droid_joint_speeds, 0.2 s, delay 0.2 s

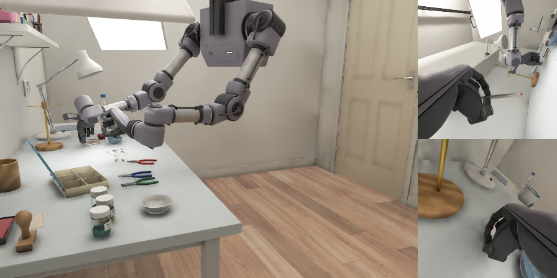R joints 36 7 43 -31 -87 105, 550 -456 752, 0 -2 -100, -26 -96 2, 0, tips 16 42 107, 21 49 108, 5 45 65, -12 42 57, -28 40 52. L joints 27 -4 68 94 -68 -124, 621 -25 899, 63 -69 -36, 26 62 -74, 0, tips 16 -39 108, 21 -53 109, 5 -44 66, -12 -41 58, -27 -39 53. Torso joints 514. Base. Camera 1021 1034 1108, -63 -75 -23, -76 64 0

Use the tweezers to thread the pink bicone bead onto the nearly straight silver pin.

[0.02, 0.00, -0.06, 0.00, 0.03, 0.02, 1.00, 0.000, 0.000, 0.000, 0.000, 0.000, 0.000, 0.000, 0.000, 0.000, 0.000, 0.000, 0.000, 0.000, 0.000, 0.000, 0.00, 0.00, 0.01, 0.00, 0.00, 0.00, 1.00, 0.000, 0.000, 0.000, 0.000, 0.000, 0.000, 0.000, 0.000, 0.000, 0.000, 0.000, 0.000, 0.000, 0.000, 0.000, 0.000, 0.000, 0.000, 0.00]
